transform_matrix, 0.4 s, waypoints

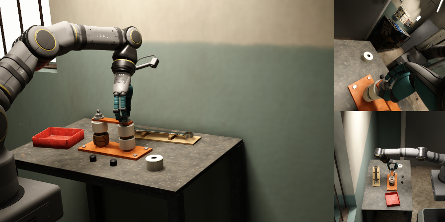R 504 -45 908, 0 0 -100, -96 -26 0, 26, tips 13 20 104, 20 59 105, 5 59 105. Base. Camera -609 -860 1319, 82 50 -28, 51 -86 -6
matrix: 0.263 -0.965 0.001 0.504 -0.965 -0.263 -0.003 -0.045 0.003 -0.001 -1.000 0.908; gripper: 0.026; thumb: 0.013 0.020 0.104; index: 0.020 0.059 0.105; middle: 0.005 0.059 0.105
base: 0.000 0.000 0.000

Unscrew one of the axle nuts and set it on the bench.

matrix: 0.265 -0.964 0.002 0.504 -0.964 -0.265 -0.002 -0.045 0.003 -0.001 -1.000 0.908; gripper: 0.009; thumb: 0.014 0.034 0.102; index: 0.020 0.051 0.104; middle: 0.005 0.050 0.104
